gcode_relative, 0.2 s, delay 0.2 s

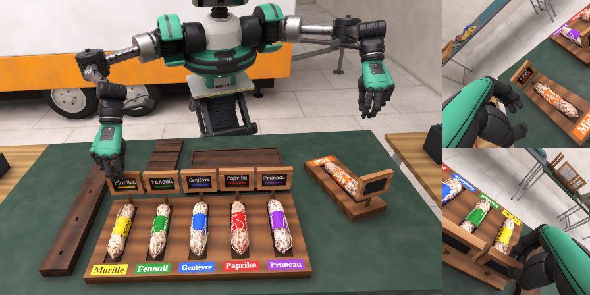R 584 -437 963, 2 -2 -100, 95 -30 3, 7, tips 13 35 124, 23 57 125, 5 58 125, -10 43 56, -22 42 50. L 631 268 1048, 0 0 -100, -96 27 0, 23, tips 15 -28 124, 24 -66 125, 6 -66 125, -10 -40 66, -22 -39 60. Base. Camera 1283 -312 1485, -80 18 -57, 26 96 -5

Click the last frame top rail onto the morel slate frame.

T1 G91 G1 X0.0 Y0.0 Z0.0 A0.0 B0.0 C0.0 S0.0
T2 G91 G1 X0.0 Y0.0 Z0.0 A0.0 B0.0 C0.0 S23.3
